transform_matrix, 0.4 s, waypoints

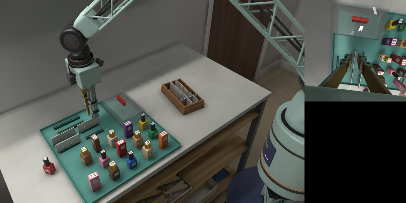R 893 50 89, 0 0 -100, -71 71 0, 20. Base. Camera 528 831 827, 11 -76 -64, -99 -13 -2
matrix: -0.707 -0.708 -0.002 0.893 -0.708 0.707 0.000 0.050 0.001 0.002 -1.000 0.089; gripper: 0.020
base: 0.000 0.000 0.000

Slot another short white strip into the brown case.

matrix: -0.707 -0.708 0.000 0.892 -0.708 0.707 0.001 0.050 -0.001 0.001 -1.000 0.063
base: 0.000 0.000 -0.001
